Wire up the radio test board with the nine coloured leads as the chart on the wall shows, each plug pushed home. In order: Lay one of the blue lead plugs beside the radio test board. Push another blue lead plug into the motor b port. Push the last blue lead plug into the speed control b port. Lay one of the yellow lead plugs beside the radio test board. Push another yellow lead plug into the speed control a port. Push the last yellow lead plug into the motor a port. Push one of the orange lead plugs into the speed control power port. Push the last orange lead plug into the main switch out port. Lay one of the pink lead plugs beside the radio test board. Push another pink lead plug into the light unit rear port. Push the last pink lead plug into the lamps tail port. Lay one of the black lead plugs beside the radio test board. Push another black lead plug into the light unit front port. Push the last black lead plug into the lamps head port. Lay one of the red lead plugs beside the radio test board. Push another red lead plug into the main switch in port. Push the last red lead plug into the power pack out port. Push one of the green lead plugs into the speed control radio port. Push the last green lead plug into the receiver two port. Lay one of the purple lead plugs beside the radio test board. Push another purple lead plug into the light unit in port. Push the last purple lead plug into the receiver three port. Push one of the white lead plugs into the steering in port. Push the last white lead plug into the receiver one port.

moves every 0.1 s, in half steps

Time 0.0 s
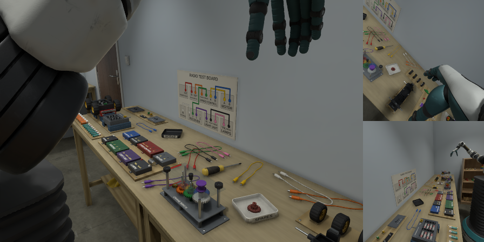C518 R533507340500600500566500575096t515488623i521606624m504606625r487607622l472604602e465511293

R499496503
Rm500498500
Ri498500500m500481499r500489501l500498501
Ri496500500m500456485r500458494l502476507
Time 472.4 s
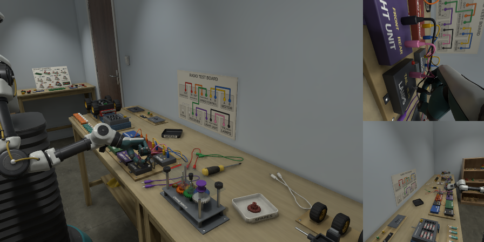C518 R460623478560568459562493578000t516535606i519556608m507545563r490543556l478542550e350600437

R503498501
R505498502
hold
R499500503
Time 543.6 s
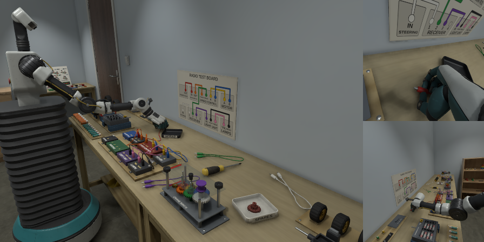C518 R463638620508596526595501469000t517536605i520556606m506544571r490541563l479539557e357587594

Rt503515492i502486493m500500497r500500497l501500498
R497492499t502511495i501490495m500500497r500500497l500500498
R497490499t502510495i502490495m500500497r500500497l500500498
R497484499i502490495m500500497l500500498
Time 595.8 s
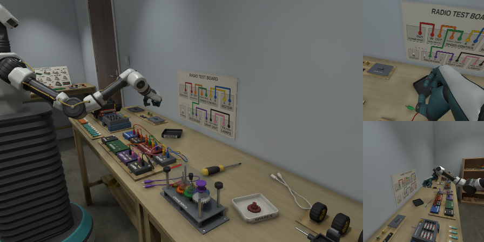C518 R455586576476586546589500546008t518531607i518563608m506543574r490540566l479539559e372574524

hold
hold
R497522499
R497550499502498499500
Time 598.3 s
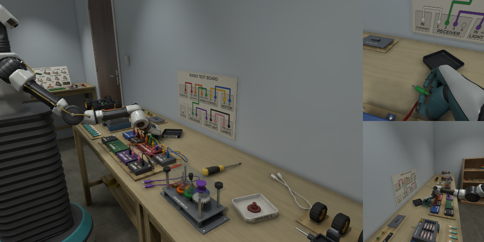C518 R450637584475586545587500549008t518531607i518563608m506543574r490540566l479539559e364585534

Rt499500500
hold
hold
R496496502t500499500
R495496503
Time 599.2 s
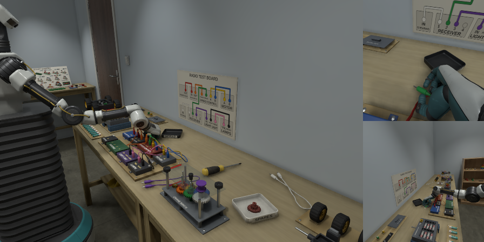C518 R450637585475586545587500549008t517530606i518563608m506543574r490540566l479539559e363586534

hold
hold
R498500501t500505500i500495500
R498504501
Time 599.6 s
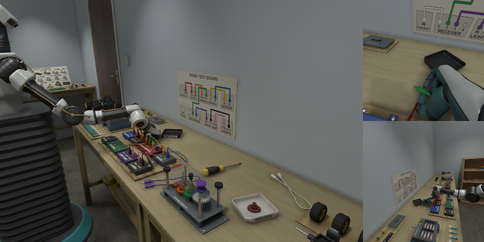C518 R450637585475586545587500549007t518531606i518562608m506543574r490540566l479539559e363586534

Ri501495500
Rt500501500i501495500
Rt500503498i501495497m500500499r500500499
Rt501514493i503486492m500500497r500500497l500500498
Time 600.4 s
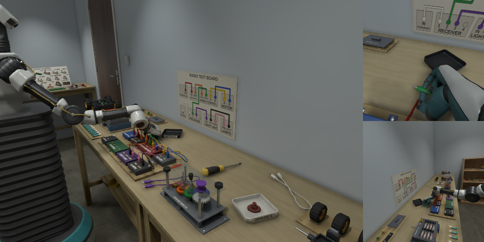C518 R450638585475586545587500549000t519536604i519556607m506543570r490540563l479539556e363585535

R496496500i505478483m500500497r500500497l500500498
R496492500i505477483m500500497r500500497l500500498
R497486499
R497476499t503524485m500500497r500501497l500501498
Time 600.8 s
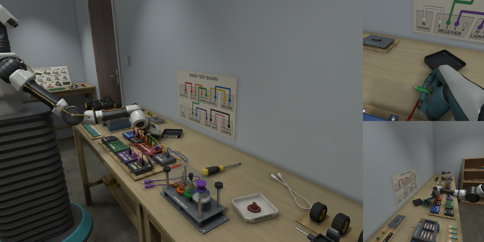C518 R450637585475586545587500549000t517536605i519556608m506544566r490540559l479540554e363586534

R497464499
R496460500
R496470502m500501498r499501499l500501499
hold
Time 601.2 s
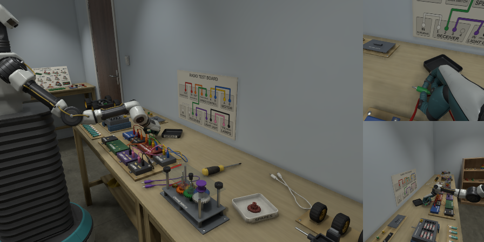C518 R450631585475586545587500549000t517536605i519557608m506544564r490541557l478541552e363586533

hold
Ri506476481m500501500r500501499l500500499
hold
R497478499
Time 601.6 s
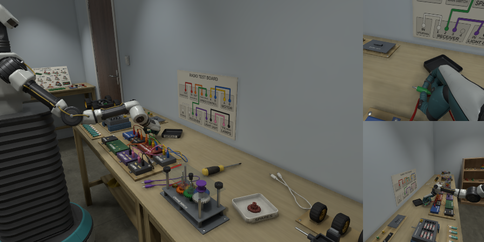C518 R450631586475586545587500549000t517536605i518557608m506545563r490542556l478542551e363586533

R497450499502500499500
R496418497500498496500
R494394496495494489500
R489390492487486477500
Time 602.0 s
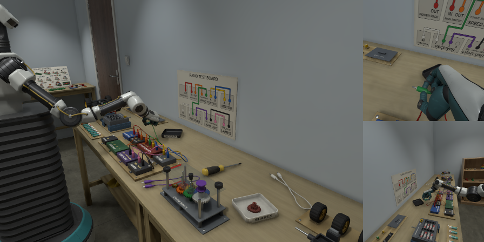C518 R450615585479588542586496551000t517536605i518557608m506545563r490542556l478542551e363586529

R485404487477478462500
R481430484471474449500
R481446483467472445500
R480460481468470447500
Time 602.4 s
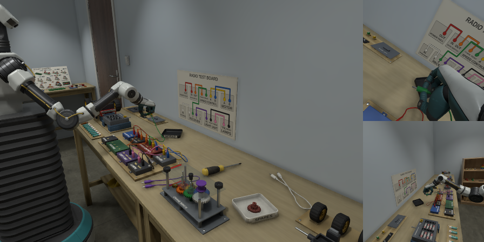C518 R448602580505597522571481567000t517536605i518557608m506545563r490542556l478542551e360588525

R480468481466470448500
R479474479466470448500
R478476482467472449500
R476478478465474450500
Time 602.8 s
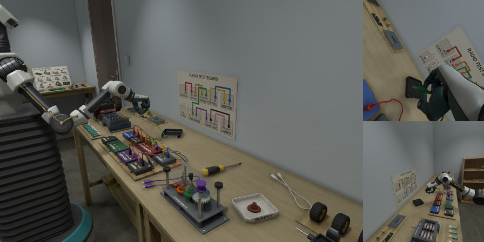C518 R445597576534594506551477583000t517536605i518557608m506545563r490542556l478542551e355593521

R472480474462476449500
R464482462459482451500
R453484449454488451500
R445488440460500459500
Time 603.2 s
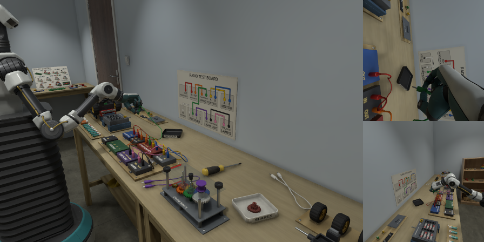C518 R439593566567573485532490594000t517536605i518557608m506545563r490542556l478542551e345598514

R440496435472516474500
R434510432485532487500
R431524429495546494500
R434544432500546496500
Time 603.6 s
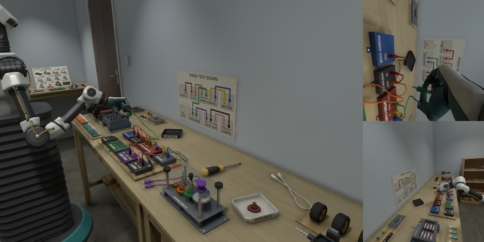C518 R426596551568564463552495585000t517536605i518557608m506545563r490542556l478542551e331603506

R443562441503536496500
R453576454503522496500
R465580464
R474574475500502500500
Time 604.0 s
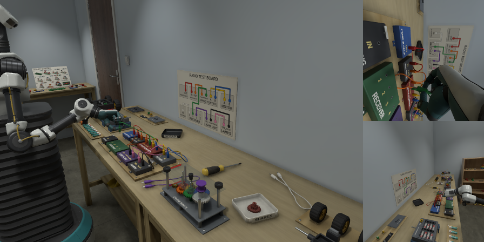C518 R417611542564563455562492578000t517536605i518557608m506545563r490542556l478542551e315605499

R482562482
R489540490498498501500
R494518496
hold
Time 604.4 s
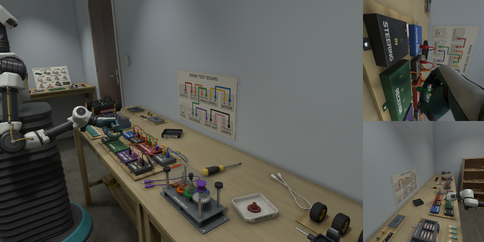C518 R415618539564563456561493579000t517536605i518557608m506545563r490542556l478542551e309604495

R499498503
hold
R499498503
R502510504498500496500
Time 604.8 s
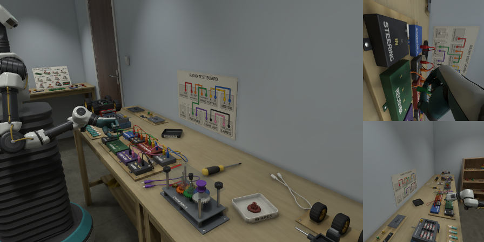C518 R416618539564563456561493579000t517536605i518557608m506545563r490542556l478542551e309604495

R505520506494500492500
R505520506
R503512505
hold
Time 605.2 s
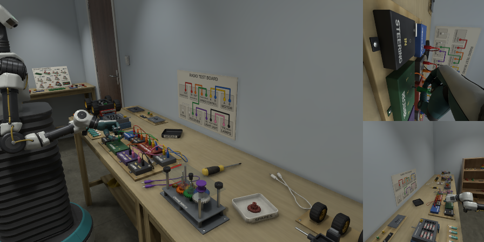C518 R417622540566559454561493579000t517536605i518557608m506545563r490542556l478542551e307606499

hold
hold
R496500502
hold
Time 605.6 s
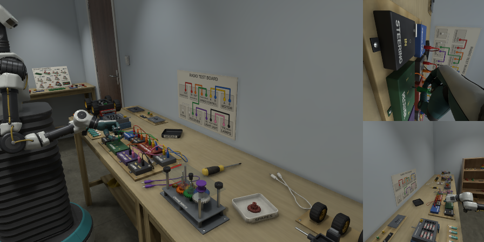C518 R416622540566559454561493579000t517536605i518557608m506545563r490542556l478542551e307606499

R497500504
R496502502
R493502503
R490502503
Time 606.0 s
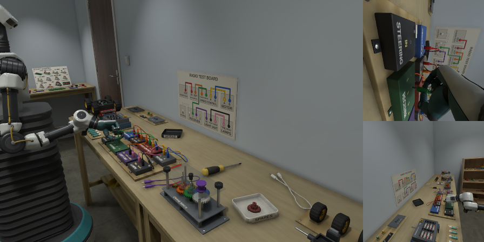C518 R416622541566559454561493579000t516536605i518557608m506545563r490542556l478542551e306606499

R488502503
R488502503
R491502504
R494502505
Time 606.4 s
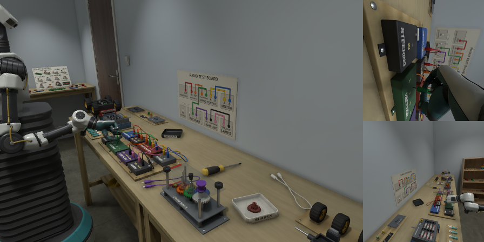C518 R414622541566559454561493579000t516536605i518557608m506545563r490542556l478542551e304606500

R496500506
R496500506
R496500506
hold
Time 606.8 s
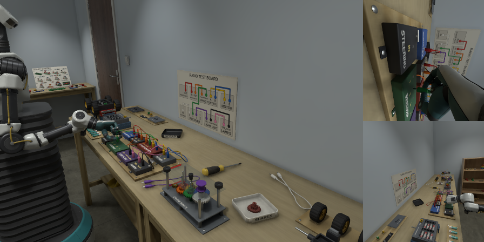C518 R414623541566559454561493579000t515536605i518557608m506545563r490542556l478542551e303607501

hold
hold
R496500502499500498500
R496502502
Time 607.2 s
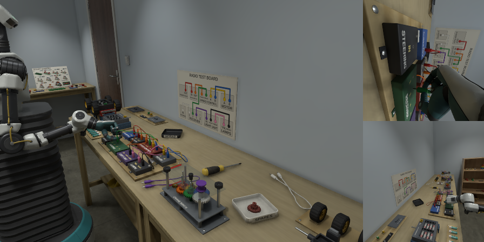C518 R414623542567558454561493579000t515536605i518557608m506545563r490542556l478542551e303607502

R496508502499500498500t507524483i506476482r500501500
R496512502
hold
R498504501
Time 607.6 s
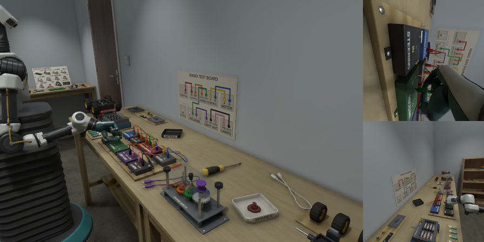C518 R413624542567558454561492579000t516536606i518557609m506545563r490543556l478542551e302607502

hold
hold
R498506501498502501500
R499510498
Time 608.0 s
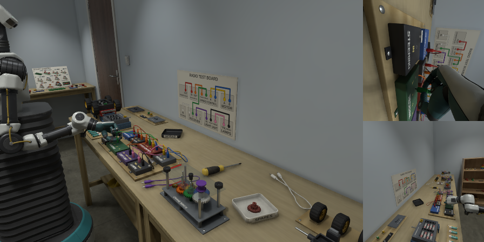C518 R413624542567558453561492579000t516536605i518557609m506545563r490543556l478542551e302607502

R498518496
R497524495
hold
R498518496
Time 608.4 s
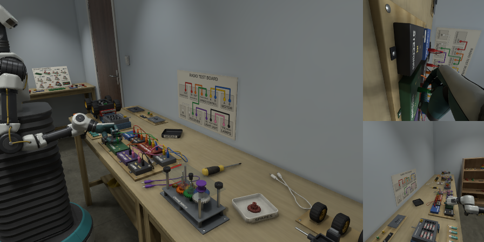C518 R414626541567557453561492579000t516537605i518557609m506545563r490543556l478542551e302607502

hold
hold
R497506499
R498500501
R498496501
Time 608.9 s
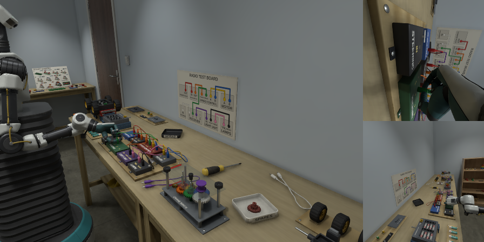C518 R414625541567558453561493579000t516537605i518557609m506545563r490543556l478542551e302607502

R496490502
hold
hold
R496498502
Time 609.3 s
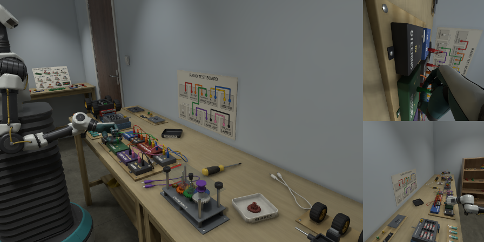C518 R414625541566558453562493578000t517536606i518557609m506545563r490543556l478542551e302607502

R496502502
hold
hold
R496500502500500500500t504519488i504481487
R496498502t501507497i501493497
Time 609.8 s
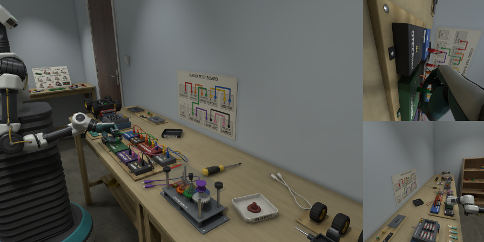C518 R414625541567557453561493579000t516536606i518557609m506545563r490543556l478542551e302607502

Rt500499500i500501500
R498498501t500497500i499503500
Rt501495500i500504499
Rt501493501i499506498m500499505r500498503l501499504
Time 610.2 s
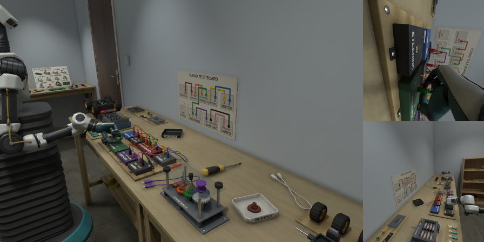C518 R413625541567558453562493579006t517532606i518561609m506545563r490543556l478541551e302607502

Rt501497501m500498507r500498506l500499503
Ri500502499m500498507r500498506l501498506
Ri500499500m500500506r500500502l500499503
R502498504m500500504r500500502l500500503
